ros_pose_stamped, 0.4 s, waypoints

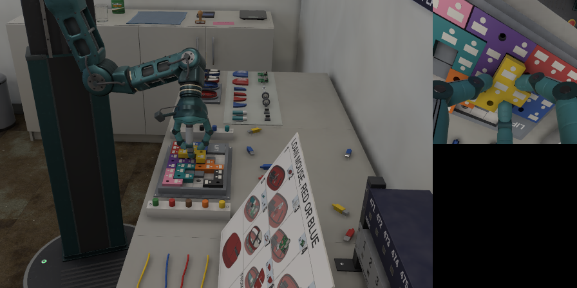R 285 306 51, 1 1 -100, -94 35 -1, 31, tips 0 -25 152, 20 11 151, -20 12 151. Base. Camera 1410 22 687, -84 27 -47, 30 95 0
pose: {position: {x: 0.2854, y: 0.3061, z: 0.0512}, orientation: {x: -0.569, y: 0.822, z: 0.002, w: 0.008}}
gripper: {position: 0.0313}
thumb: {thumb_x: 0.0000, thumb_y: -0.0255, thumb_z: 0.1520}
index: {index_x: 0.0199, index_y: 0.0115, index_z: 0.1512}
middle: {middle_x: -0.0203, middle_y: 0.0117, middle_z: 0.1510}
base: {forward: 0.0000, left: 0.0000, turn_left: 0.000}

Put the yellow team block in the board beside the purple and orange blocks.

pose: {position: {x: 0.2854, y: 0.3058, z: 0.0460}, orientation: {x: -0.569, y: 0.822, z: 0.001, w: 0.009}}
gripper: {position: 0.0161}
thumb: {thumb_x: 0.0000, thumb_y: -0.0157, thumb_z: 0.1481}
index: {index_x: 0.0169, index_y: 0.0035, index_z: 0.1492}
middle: {middle_x: -0.0182, middle_y: 0.0047, middle_z: 0.1490}
